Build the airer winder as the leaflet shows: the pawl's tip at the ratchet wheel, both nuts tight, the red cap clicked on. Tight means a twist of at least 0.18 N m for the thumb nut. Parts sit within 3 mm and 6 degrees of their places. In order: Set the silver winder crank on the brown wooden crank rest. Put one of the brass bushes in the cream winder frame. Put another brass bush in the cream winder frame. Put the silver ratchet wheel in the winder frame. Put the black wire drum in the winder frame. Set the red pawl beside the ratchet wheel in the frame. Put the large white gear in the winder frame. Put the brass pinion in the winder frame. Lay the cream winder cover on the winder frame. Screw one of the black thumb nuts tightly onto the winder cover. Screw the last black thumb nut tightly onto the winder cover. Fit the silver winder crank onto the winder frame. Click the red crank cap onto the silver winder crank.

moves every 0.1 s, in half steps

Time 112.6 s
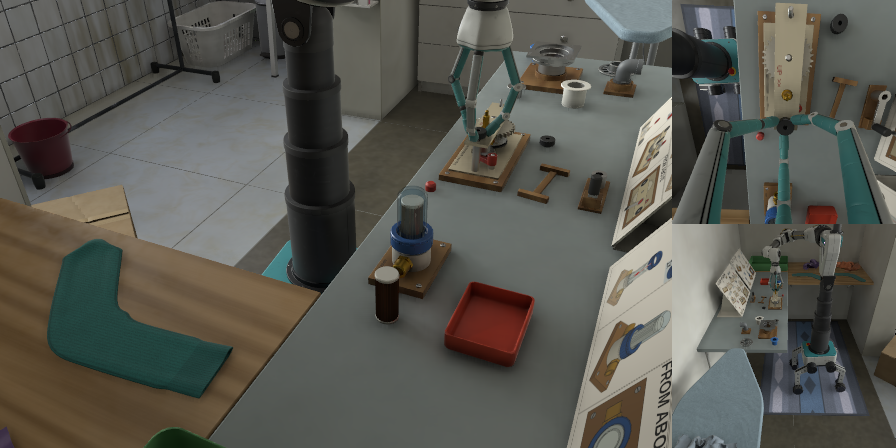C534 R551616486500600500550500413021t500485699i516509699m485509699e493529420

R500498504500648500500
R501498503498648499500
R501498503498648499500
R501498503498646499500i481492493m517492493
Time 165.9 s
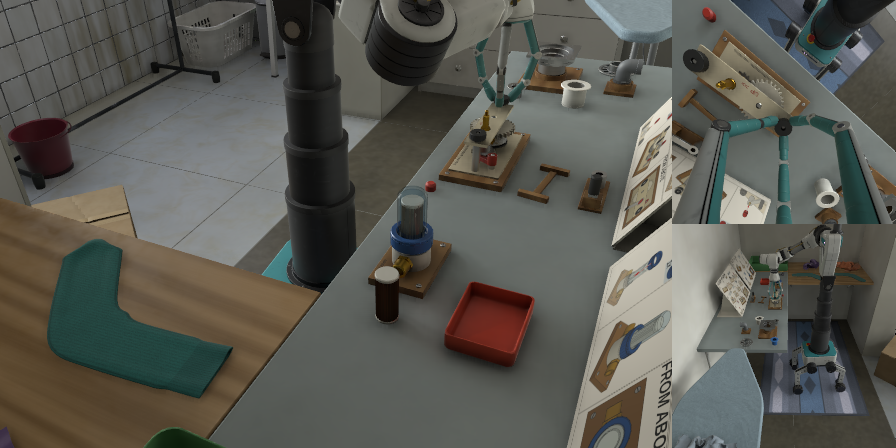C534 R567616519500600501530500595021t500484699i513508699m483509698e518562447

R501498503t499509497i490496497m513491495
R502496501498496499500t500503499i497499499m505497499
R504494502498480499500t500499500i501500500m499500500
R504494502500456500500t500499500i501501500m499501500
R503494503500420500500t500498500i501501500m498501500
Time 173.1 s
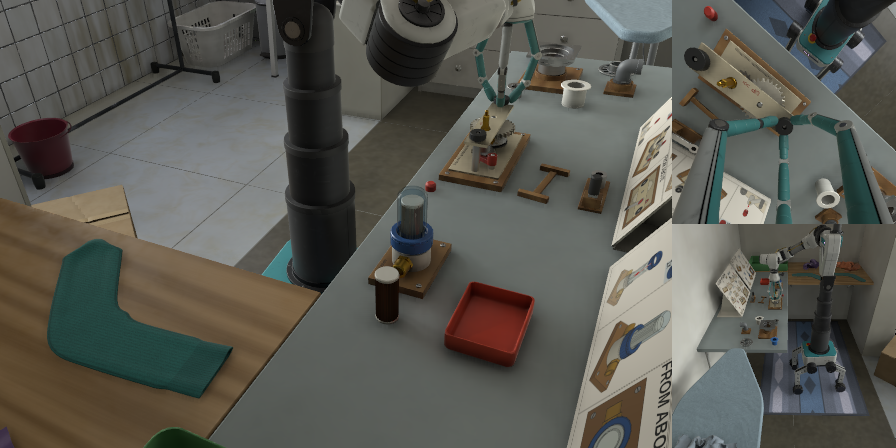C534 R568616519500600500529500596023t500483698i516509699m483509700e518562448

R499494502500456500500t500498500i501501500m499500500
R499496502500420500500t500498500i502501499m499501499
R501496503500388500500t500497500m499502500
R501496503500368500500i502501500m498502500
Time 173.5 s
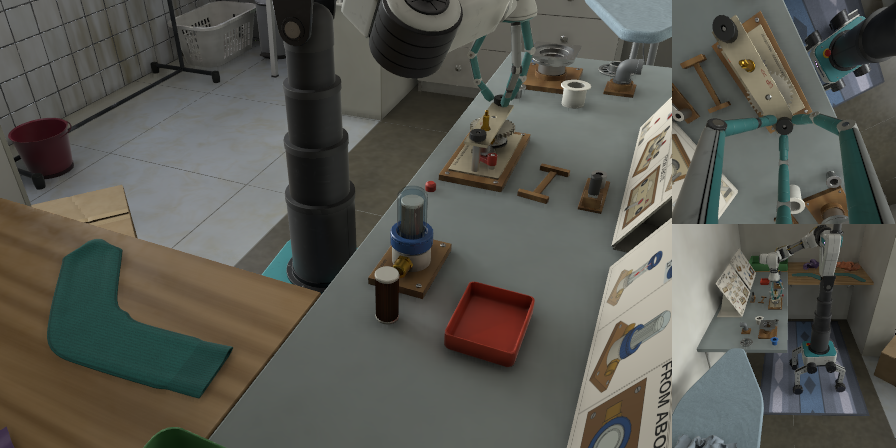C534 R568616519500600500484500599028t500480698i518510698m482510699e519559446

R500498504500358500500t500499500
R498498504500356500500t500499501i502501501m498501500
R498498504500354500500t500498501i503501501m498501500
R498498504500354500500t500497501
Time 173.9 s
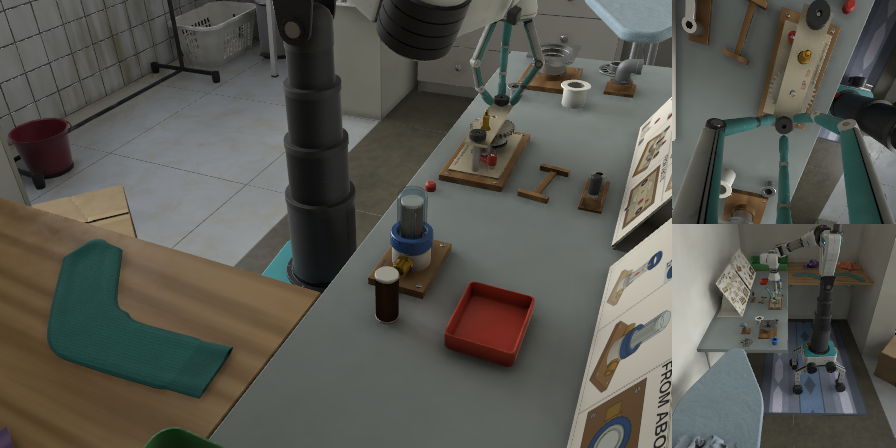C534 R568615519500600500418500557033t500478699i520511699m479512700e521553444

R498498504500354500500i502501500
R500498504500354500500
R498498504500354500500t500499500
R498498504500354500500
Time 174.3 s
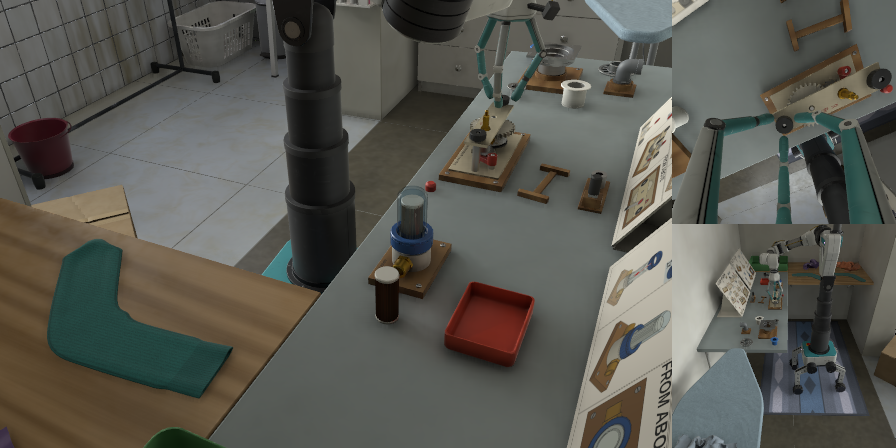C534 R568616519500600500402500480036t500476699i521512699m479512700e523547443

R499498502500354500500
R498498504500354500500
R497498503500354500500
R497498503500354500500
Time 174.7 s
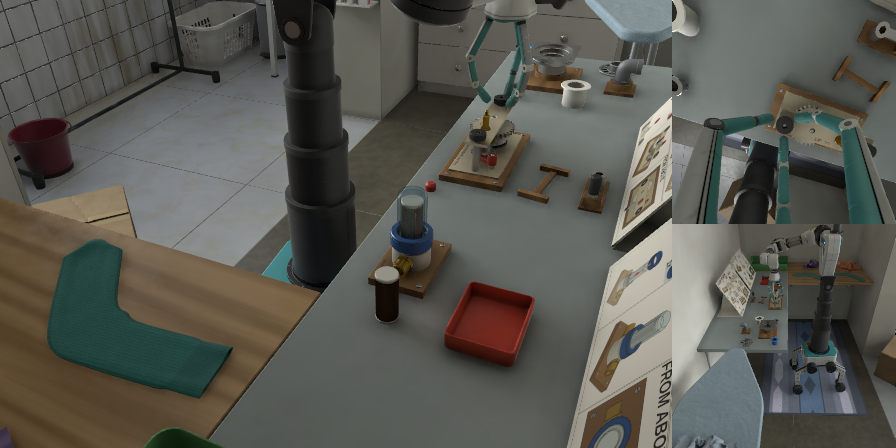C534 R568616519500600500439500421036t500475699i521512699m479512700e525542442

R497496503500354500500
R497498503500354500500
R499498502500354500500
R499498502499354502500
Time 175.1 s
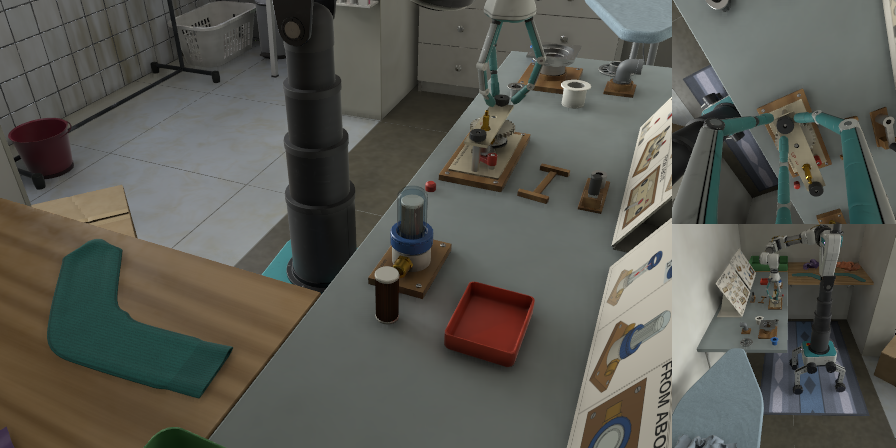C534 R567616519500600500516500401036t500475699i521512699m479512700e526537441

R499498502499354502500
R499498502500354500500
R499498502502358501500
R497498501502380501500
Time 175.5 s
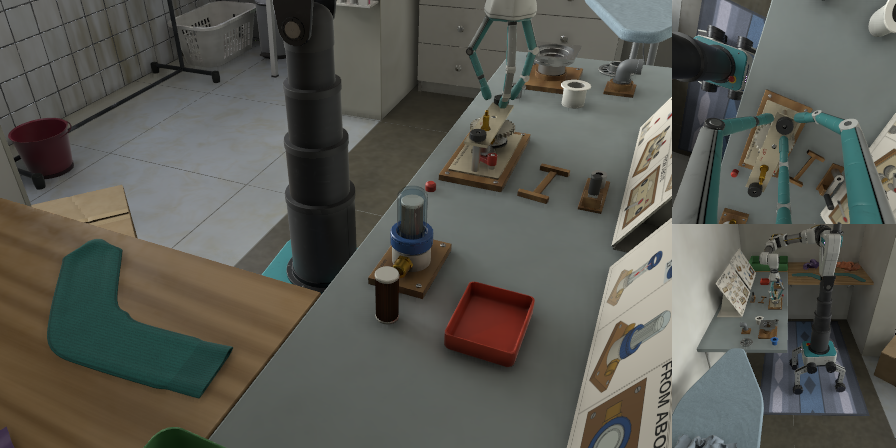C534 R567615519500600500588500452036t500475699i521512699m479512700e527533441

R497500501500406500500
R499500502500442500500
hold
hold
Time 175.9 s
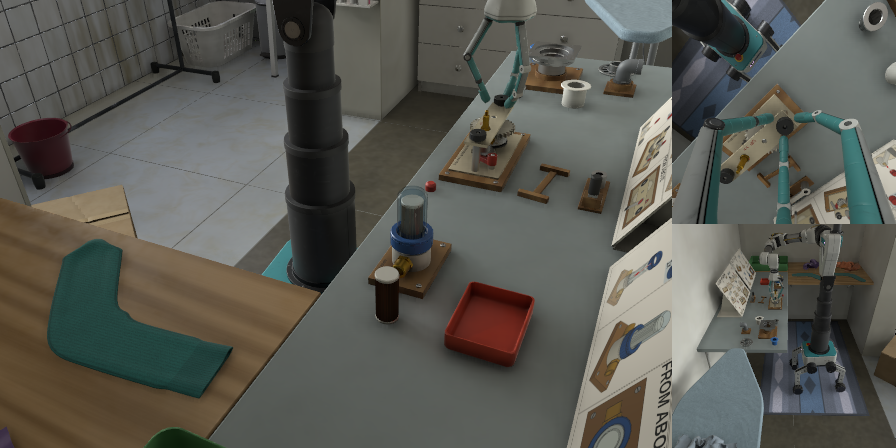C534 R567616519500600500599500483036t500475699i521512699m479512700e528532440

hold
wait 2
Rt500505500i496498500m505498500
R498500504
Rt500505500i496498500m505498500
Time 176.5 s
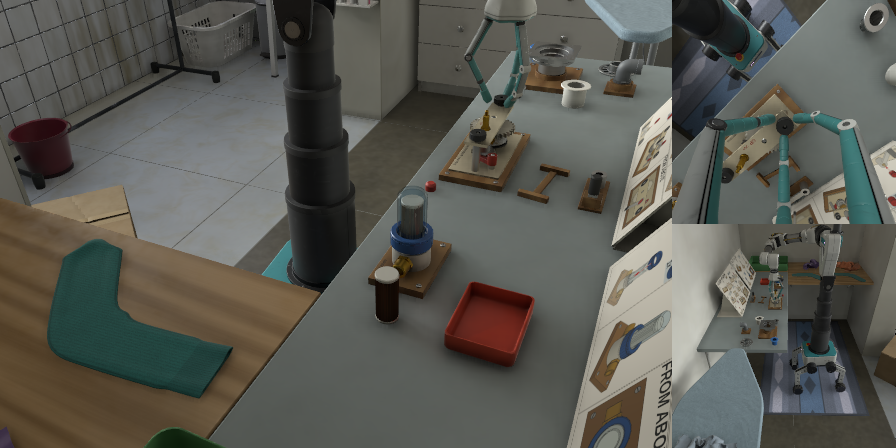C534 R567616519500600500599500483029t500479699i519511699m482511700e528532441

R498502504498504499500t500501500i499500500m501499500
R499500502498520499500t500508498i490494497m511493497e499496497
R498500504500544500500t500516494i479488492m522487491
R498498504500580500500t500522491i471483487m530483486
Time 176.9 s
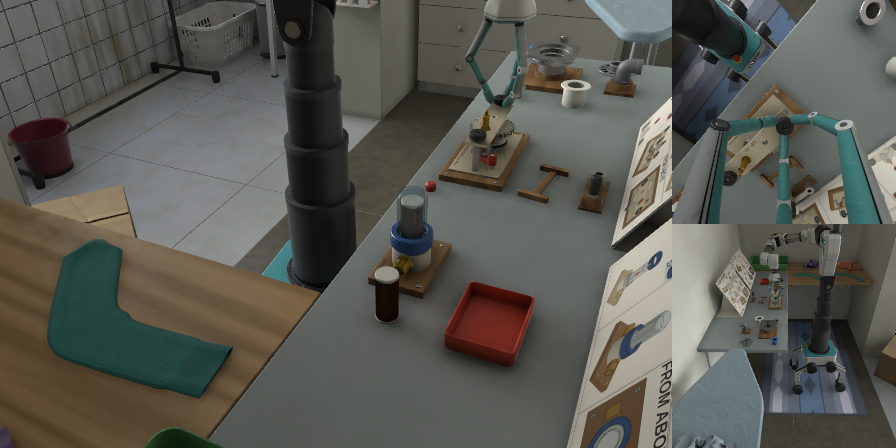C534 R568616519500600500597500474021t500484698i516508699m485509699e528531441

R498498504500612500500t500513495i480490492m519488491
R498498504500632500500t500506498i487494495m512491495
R498498504500642500500t500507498i484494495m513489495
R498498504500646500500t500509498i482493494m515488494
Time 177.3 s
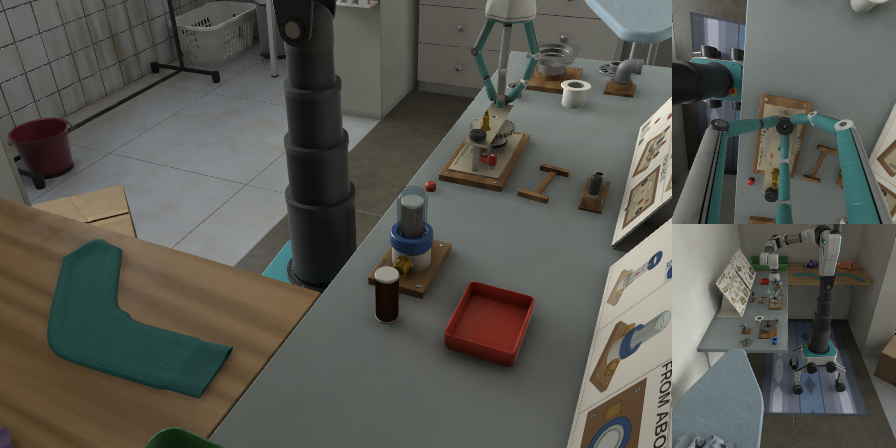C534 R568616519500600500560500420021t500484698i516508699m486509699e527535441

R498498504500646500500t500512496i479492492m518487492
R498498504498646499500t500515495i477490491m520486491
R498498504498646499500t500516494i475489490m522485490
R498498504498646499500m523485490
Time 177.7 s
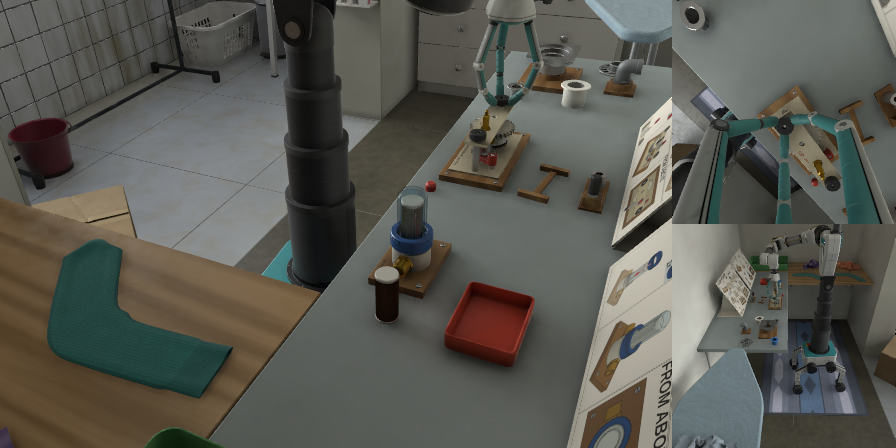C534 R568616519500600500483500401020t500484698i516508699m486509699e526539441

R499498502500646500500m522485490
R499496502500646500500
R499496502500646500500i474489490
R499496502498646499500
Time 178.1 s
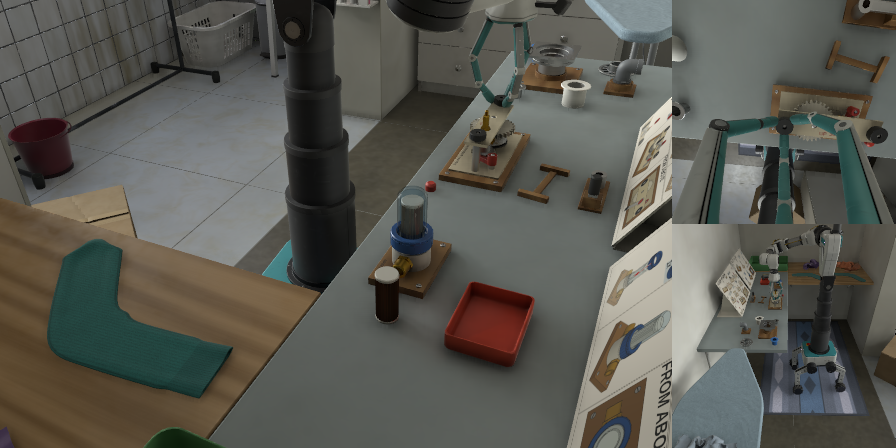C534 R568616519500600500417500444020t500484698i515508699m486508699e524545442

R499496502498646499500
R497496501498646499500
R497496501500646500500
R497496503500646500500
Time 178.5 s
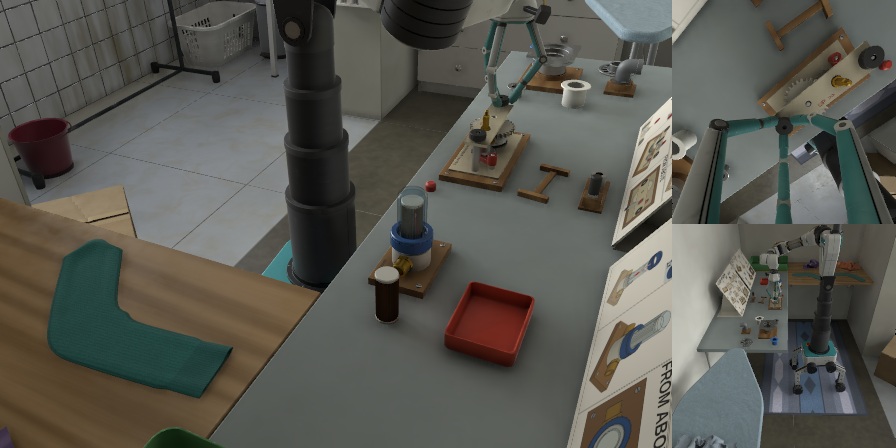C534 R568616519500600500402500522020t500484698i515508699m485508699e522550443

R497496503500648500500
R497498503498648499500
R497496501498646499500e485530509
R499496502498646499500t500517494i476490490m524487490e493510501
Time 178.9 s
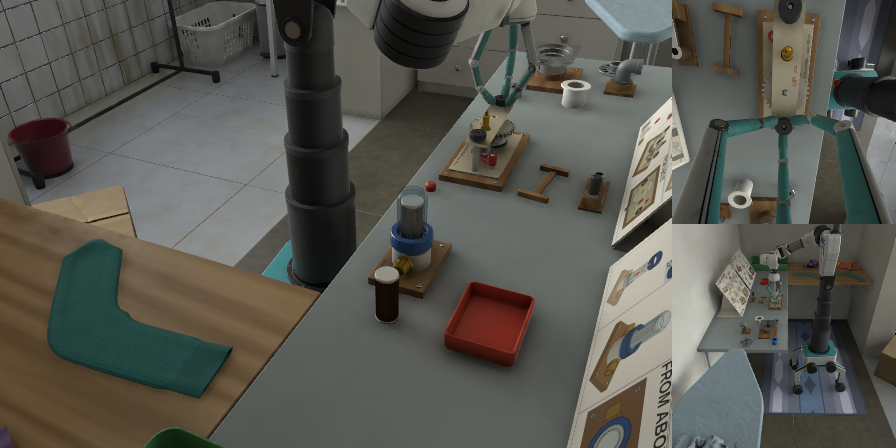C534 R568616519500600500450500586020t500484698i514508699m485507699e520556445

R497496501500642500500e494504499
R499496502500622500500
R497496503500594500500
R498496504500558500500
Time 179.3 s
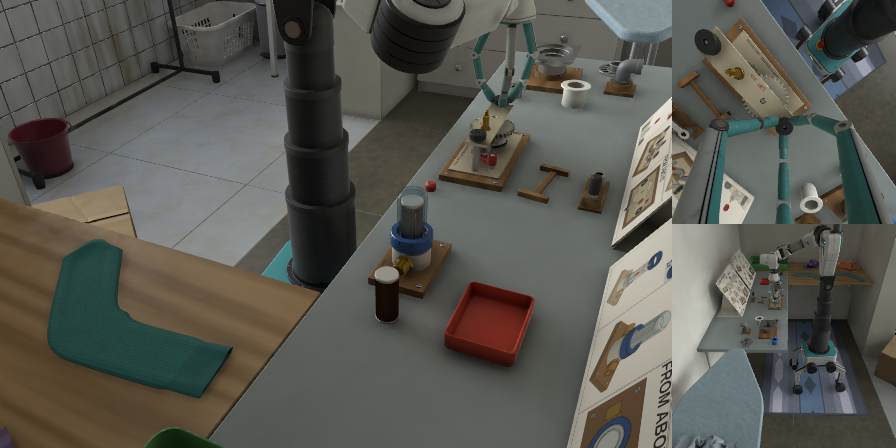C534 R568616519500600500518500598020t500484698i514509699m485508699e519558446

hold
Rt500516495i477488490m525487489
hold
hold
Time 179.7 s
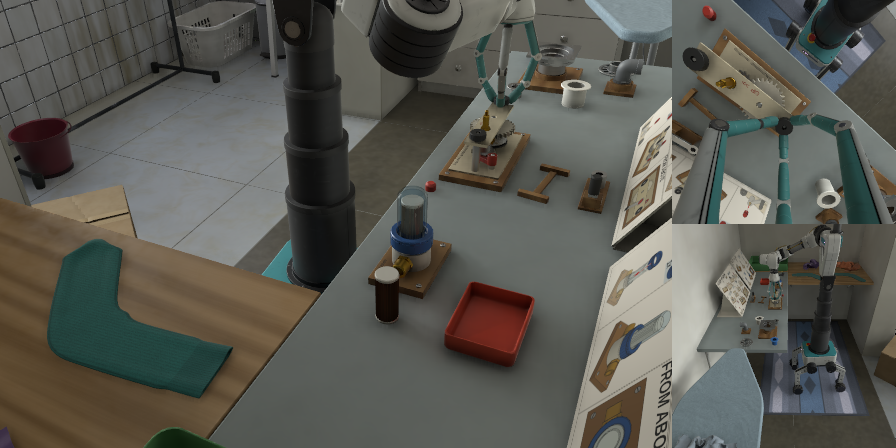C534 R568616519500600500530500595020t500484698i514508699m485508699e519559446

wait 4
R497494503
hold
hold
Rt500512496i483491493m519490493
R497492503498498499500t500504499i494497498m507497498
R499492502498480499500t500499500i501500500m499500500
R499492502500456500500t500499500i501501500m499500500
R499492502500420500500t500498500i501501500m499501500
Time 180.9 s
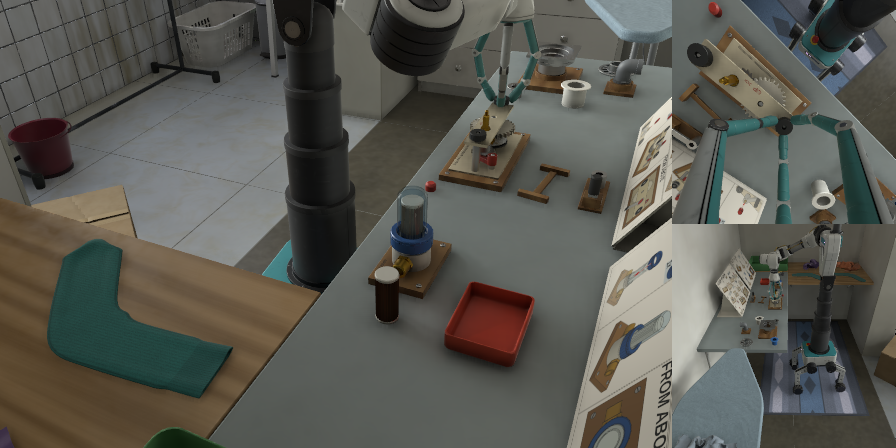C534 R568616519500600500521500598024t500482698i516509699m482509700e519558446

R499494502500388500500t500498500i502501500m499501500
R501498503500368500500t500497500i503501500m498502500
R500498504500358500500m498502499
R500500504500356500500t500498500i503501500m498502499
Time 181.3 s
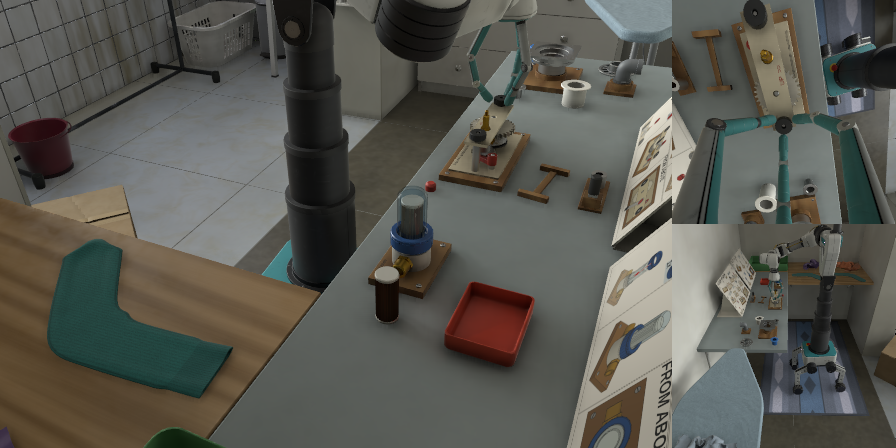C534 R568615519500600500457500590030t500479698i519511699m480510700e521552444

R498498504500354500500t500498501i502501500m498502500
R498498504500354500500t500497501i502501500
R498498504500354500500
R498498504500354500500
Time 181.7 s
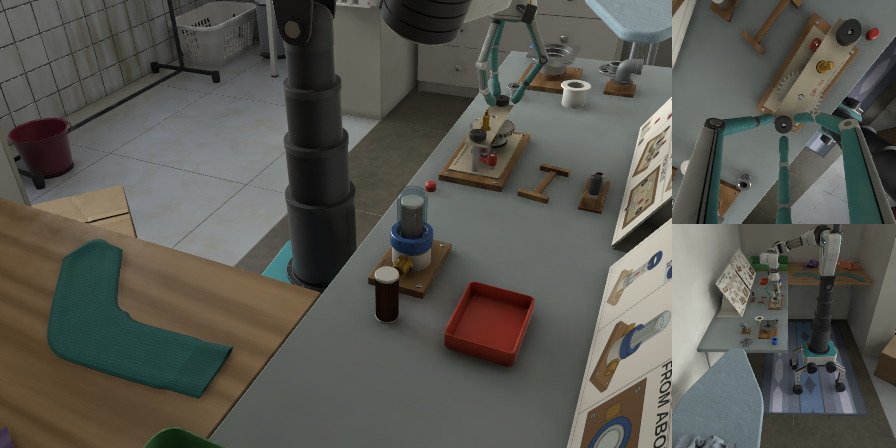C534 R568615519500600500405500530036t500476699i521512699m479512699e523547443

R499498502500354500500
R498498504500354500500
R498498504500354500500
R498498504500354500500
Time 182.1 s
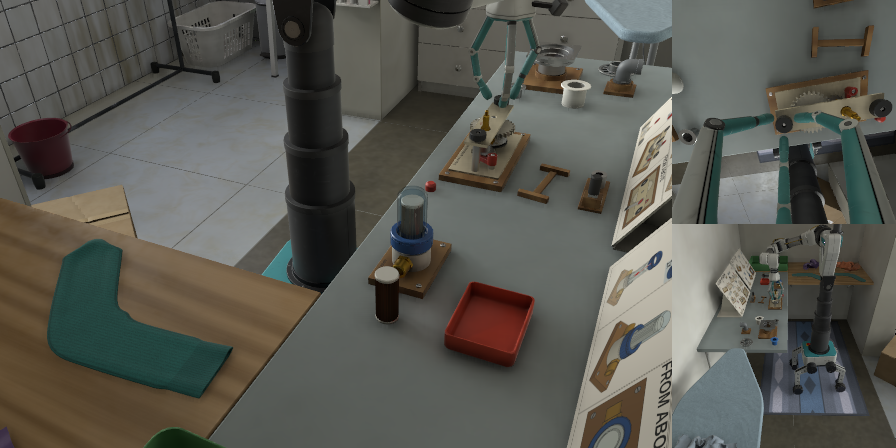C534 R568615519500600500413500451036t500476699i521512699m479512699e525542442

R498496504500354500500e508464492
R497498503500354500500
R499496502500354500500
R497498503500354500500
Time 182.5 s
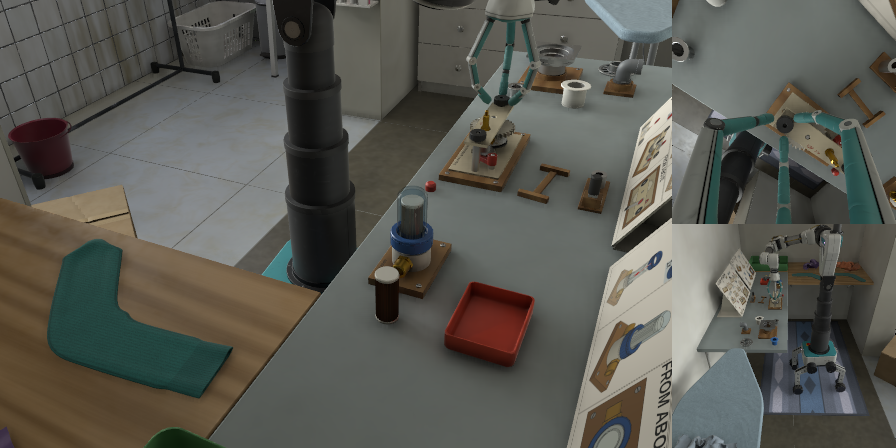C534 R568615519500600500476500403036t500476699i521512699m479512699e526537441

R497498501500354500500
R499498502500354500500
R499498502500354500500
R499498502500354500500
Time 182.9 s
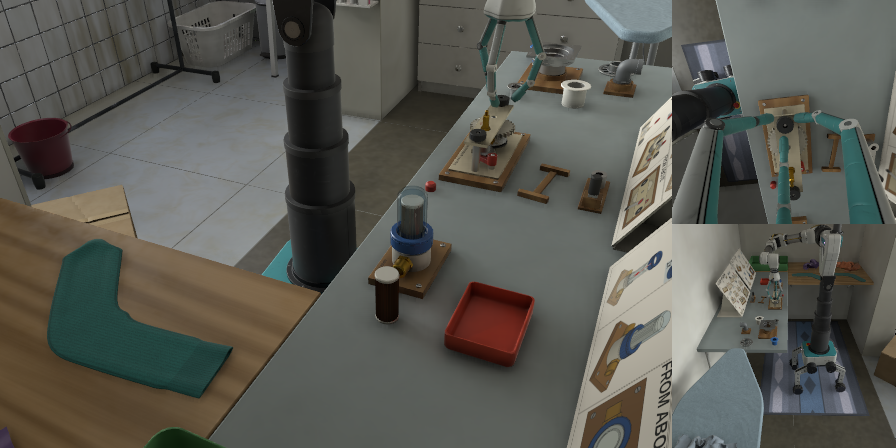C534 R567615519500600500554500416036t500476699i521512699m479512699e527533441

R497498501500358500500
R497500501500378500500
R497500501499406502500
R498500504499442502500
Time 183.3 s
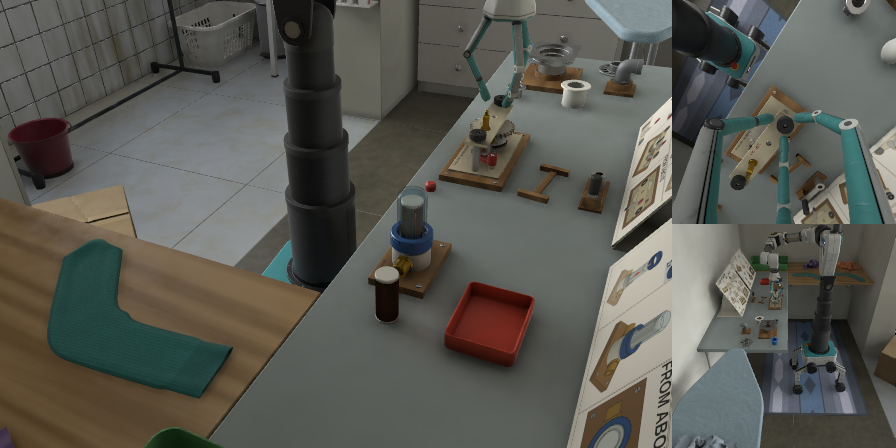C534 R567615519500600500596500471036t500476699i521512699m479512699e528530440

hold
R499498502500490500500
R499498502
hold
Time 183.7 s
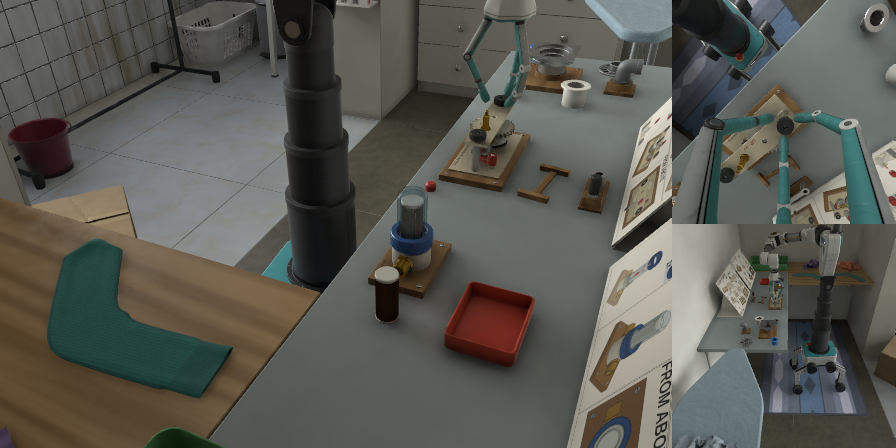C534 R567616519500600500599500483036t500476699i521512699m479512699e528529441

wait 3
R499500502
hold
hold
R499500502t500504500i496498500m504498500
hold
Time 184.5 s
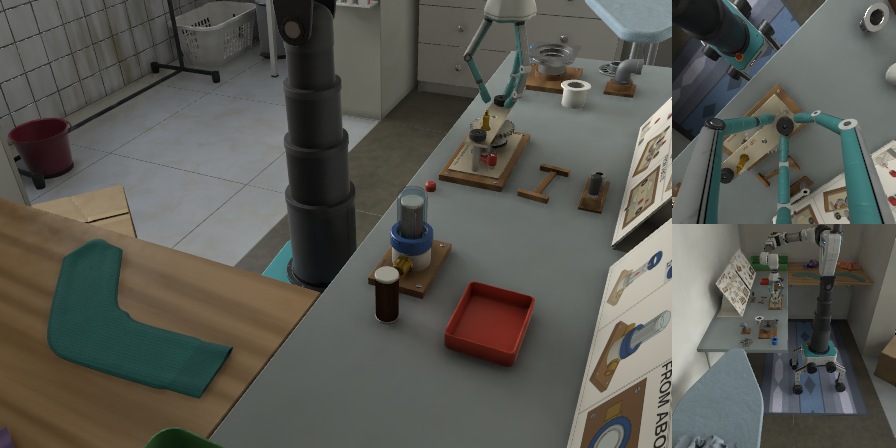C534 R567616519500600500599500483032t500478699i519511699m480511699e528529441

R498502504t500504500m504498500
R498502504500502500500t500500501i500501500m501500500
R498502504500520500500t500509497i488493496m512493496
R499500502500544500500t500521492i474485489m526485489
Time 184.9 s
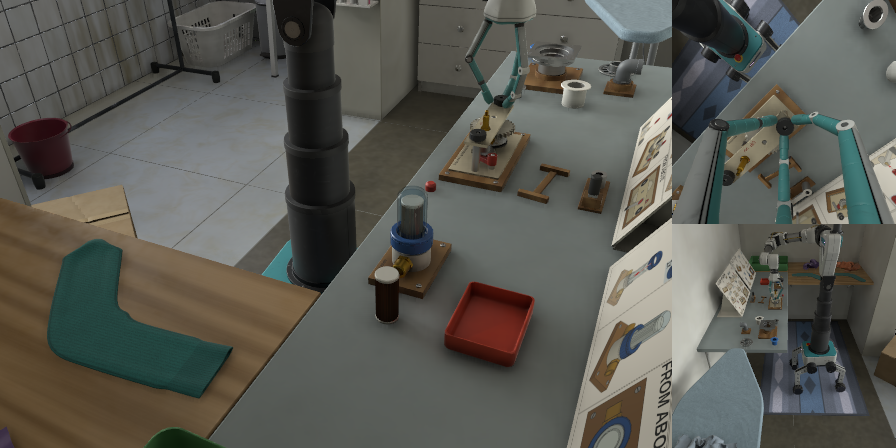C534 R567616519500600500598500478022t500484698i516509699m484509699e528530441

R499498502500580500500t500530487i462478481m538478480
R498498504498612499500t500519493i471484487m528483487
R500496504498632499500t500517494i471486488m525482488
R500496504498642499500t500518494i469487487m525481488e494518499
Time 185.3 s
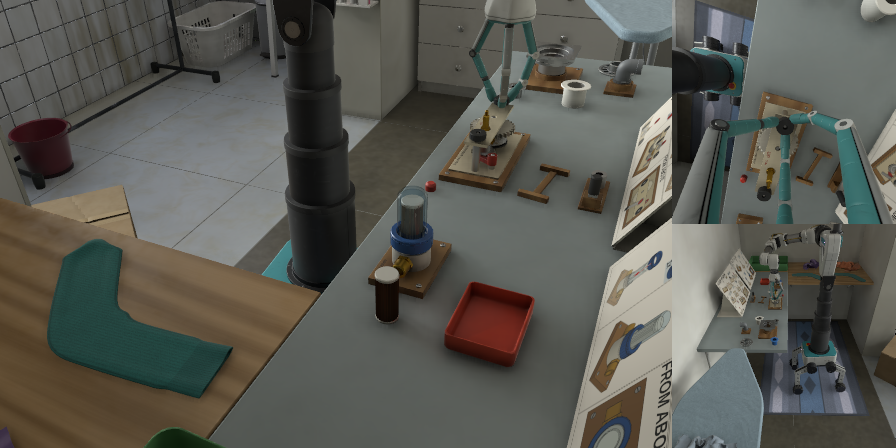C534 R567617519500600500575500434020t500485697i517507698m487510698e528533441

R500496504500646500500t500519493
R500496504501646498500i468487486m526481487
R499498502501646498500t500520493i468486486m527481487
R499496502500646500500t500521492i466485485m529480485
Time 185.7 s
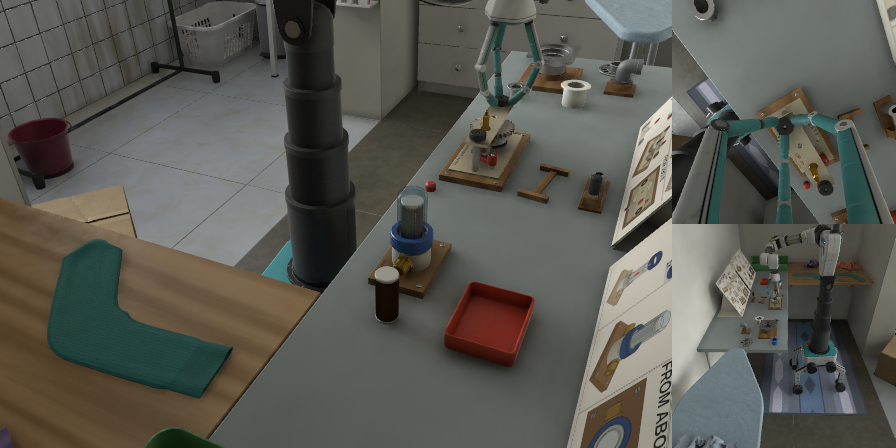C534 R568617519500600500494500400020t500485697i516508698m486509698e526536441

R499496502500646500500i466486485m529480486
R499496502500646500500m528480486
R499496502498646499500
R499496502500646500500
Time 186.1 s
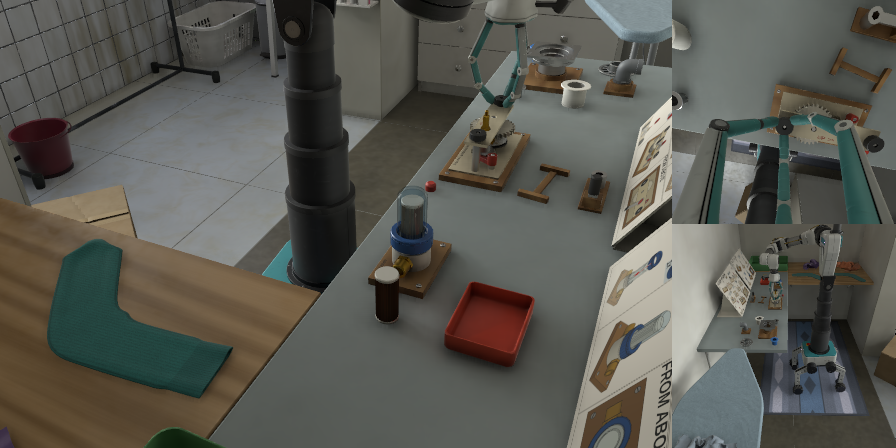C534 R568616519500600500423500436020t500485697i515508698m485508698e525541441

R497496503500646500500i468486486m529481486
R497496503500646500500e488526502
R497496503500646500500
R497496503500646500500t500521492i469486486m529483486
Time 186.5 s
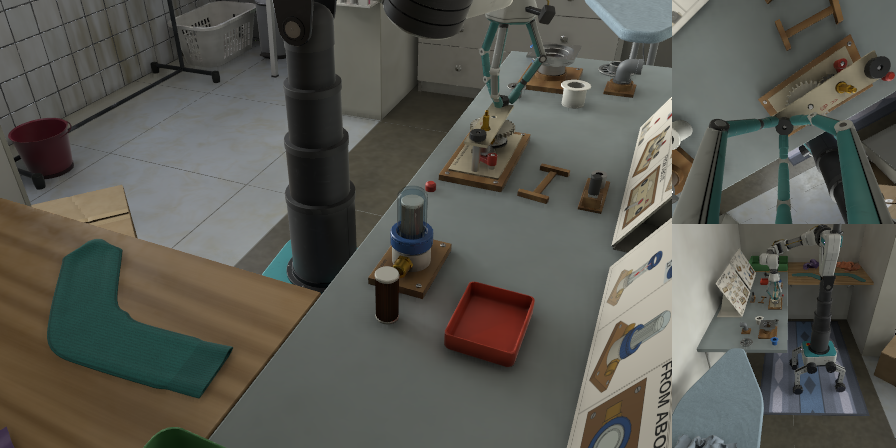C534 R568617519500600500401500512020t500485697i515508698m485508698e523546442

R497496503500646500500
R497496503500646500500
R497496503500646500500
R497496503500646500500
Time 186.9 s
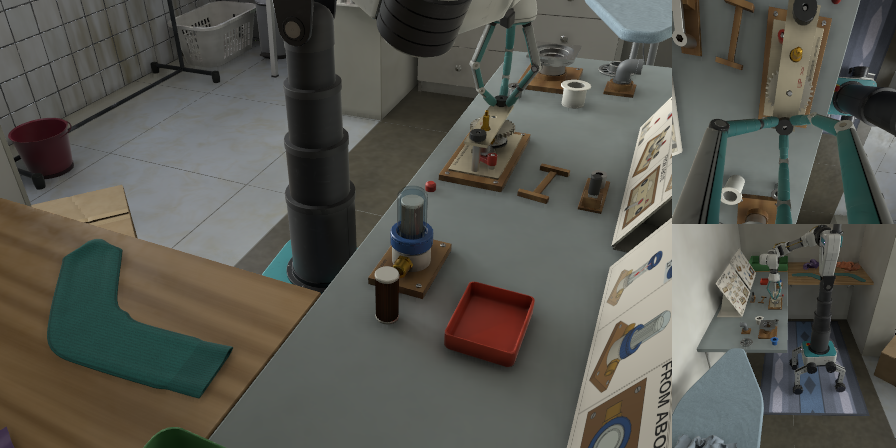C534 R568617519500600500441500581020t500485697i515508698m485508698e521551443

R497496503500646500500
R497496503500642500500
R498496504498622499500
R498496504498594499500
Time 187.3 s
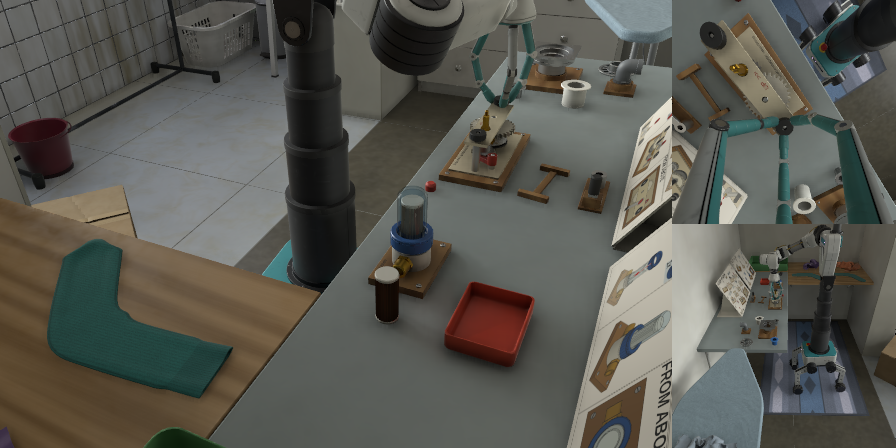C534 R568617519500600500512500599020t500485697i515508698m485508698e519558445

R498496504500558500500
R498496504500530500500
hold
hold
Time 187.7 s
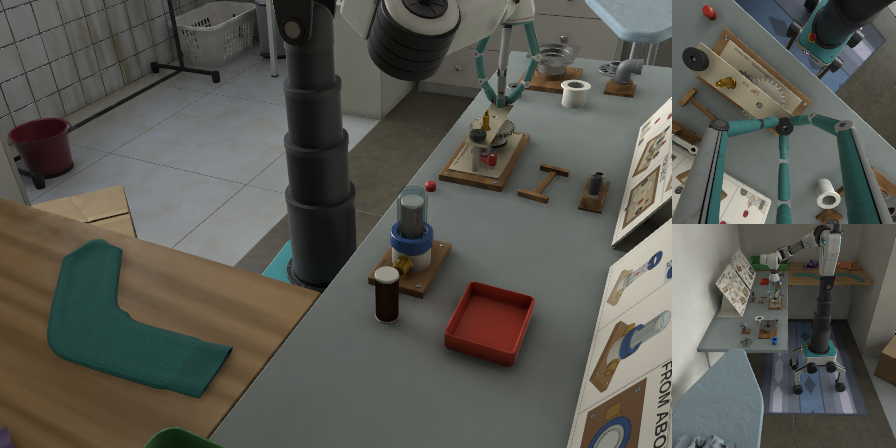C534 R568617519500600500530500595020t500485697i515508698m485508698e518560447

hold
hold
Rt500520493m530483486
hold
R498494504
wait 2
R498492504t500510497i484493494m515491494
R498492504500496500500t500501500i500500501m501500500
R498490504500480500500t500499500i501500500m499500500
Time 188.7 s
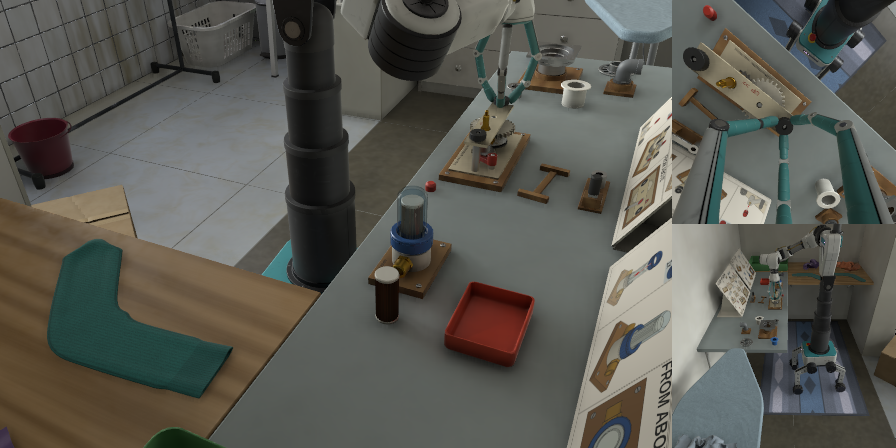C534 R568616519500600500529500596023t500483698i516509699m484509699e519560447

R498490504500454500500t500499500i501501500m499501500
R498492504500418500500t500499499i501501499m499501499
R499496502500386500500t500498499i502501499m499501499
R501498503498364499500i502501500m499501500
